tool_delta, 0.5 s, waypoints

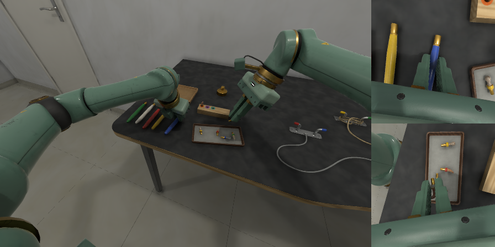R 150 303 345, -42 90 -7, -14 0 99, 9. L -29 395 441, 17 92 35, 88 2 -47, 13. Camera 414, 0 70 72, 100 0 0

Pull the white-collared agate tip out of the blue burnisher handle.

R500500500500500500491 L498501503500500500510
